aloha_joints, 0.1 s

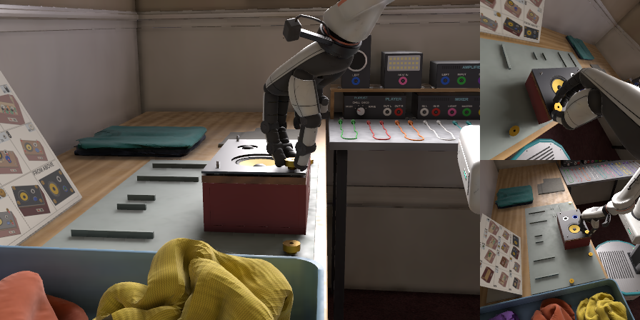R joints -31 0 142 -72 49 107, 448 95 136, 0 0 -100, 75 -66 0, 17, tips 21 47 176, 34 85 177, 9 86 177, -14 57 92, -31 56 83. Torso joints 515. Base. Camera 257 999 347, 29 -93 -23, -96 -29 -2
[-0.549, 0.003, 2.484, -1.257, 0.858, 1.868, 0.12, 0.021, 0.047, 0.176, 0.034, 0.085, 0.177, 0.009, 0.086, 0.177, -0.014, 0.057, 0.092, -0.031, 0.056, 0.083, 0.515, 0.000, 0.000, 0.000]

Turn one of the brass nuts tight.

[-0.577, 0.078, 2.396, -1.178, 1.021, 1.927, 0.00, 0.025, 0.083, 0.162, 0.031, 0.070, 0.171, 0.008, 0.070, 0.170, -0.014, 0.057, 0.088, -0.030, 0.057, 0.079, 0.515, 0.000, 0.000, 0.000]
